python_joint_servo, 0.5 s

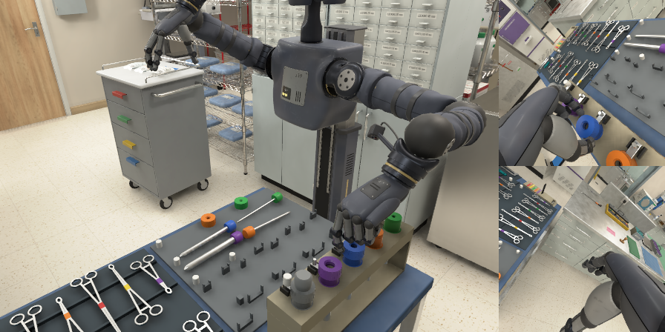R joints 121 14 -79 81 82 -98 67, 540 6 393, 0 0 -100, 100 0 0, 96, tips 15 -12 123, 21 106 124, 4 106 125, -13 107 122, -28 104 102. L joints 20 86 -5 77 99 -69 -27, 489 603 161, 1 0 -100, -98 22 -1, 25, tips 14 -21 124, 15 -75 125, 7 -45 63, -11 -43 55, -22 -42 51. Torso joints 652. Base. Camera 924 926 590, -49 -74 -46, -83 56 -3
right.servo_j([2.104, 0.237, -1.383, 1.418, 1.438, -1.712, 1.162])
right.gripper.move(0.096)
right.move_thumb(0.015, -0.012, 0.123)
right.move_index(0.021, 0.106, 0.124)
right.move_middle(0.004, 0.106, 0.125)
right.move_ring(-0.013, 0.107, 0.122)
right.move_little(-0.028, 0.104, 0.102)
left.servo_j([0.353, 1.498, -0.096, 1.345, 1.730, -1.211, -0.467])
left.gripper.move(0.025)
left.move_thumb(0.014, -0.021, 0.124)
left.move_index(0.015, -0.075, 0.125)
left.move_middle(0.007, -0.045, 0.063)
left.move_ring(-0.011, -0.043, 0.055)
left.move_little(-0.022, -0.042, 0.051)
torso.move(0.652)
base.move(0.000, 0.000, 0.000)

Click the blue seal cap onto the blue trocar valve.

left.servo_j([0.473, 1.459, -0.120, 1.334, 1.666, -1.294, -0.451])
left.gripper.move(0.009)
left.move_thumb(0.016, -0.027, 0.124)
left.move_index(0.015, -0.067, 0.125)
left.move_middle(0.007, -0.043, 0.075)
left.move_ring(-0.010, -0.040, 0.066)
left.move_little(-0.021, -0.039, 0.060)
